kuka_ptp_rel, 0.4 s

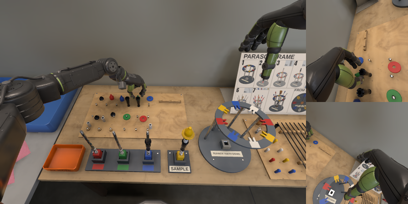R joints 107 63 -67 119 -96 98 -125, 423 -253 412, 0 0 -100, 100 0 0, 96, tips 15 -12 123, 21 106 124, 4 106 125, -13 107 122, -28 104 102. L joints 79 23 -95 59 108 -45 -36, 614 76 85, 0 0 -100, -48 88 0, 27, tips 15 -25 125, 24 -68 126, 6 -68 126, -10 -40 66, -22 -39 60. Torso joints 417. Base. Head 0 49. Camera 102 -1 618, 66 0 -75, 0 -100 0

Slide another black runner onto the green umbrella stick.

L: PTP_REL {A1 -3.55, A2 -1.12, A3 1.30, A4 -2.84, A5 -0.17, A6 1.82, A7 -3.19}
L: GRIP(16.5)
L: SET_thumb({thumb_x -0.1, thumb_y -1.9, thumb_z -0.3})
L: SET_index({index_x 0.0, index_y 4.6, index_z 0.0})
L: SET_middle({middle_x 0.0, middle_y 4.6, middle_z 0.0})
